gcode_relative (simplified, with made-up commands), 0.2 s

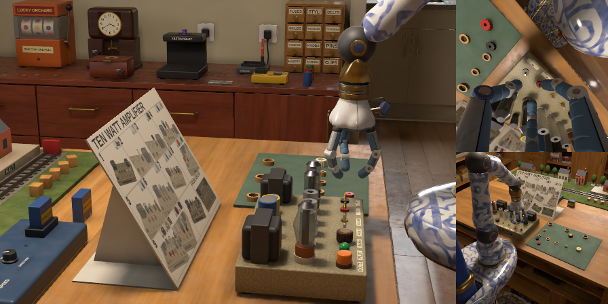R 350 41 134, 1 1 -100, -27 96 1, 38, tips 0 -27 146, 24 13 146, -23 13 146. Base. Camera 341 1435 594, 17 -94 -30, -98 -18 0

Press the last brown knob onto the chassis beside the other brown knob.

G91 G1 X10.1 Y-46.1 Z-10.1 A0.0 B-0.1 C-0.9 S38.1
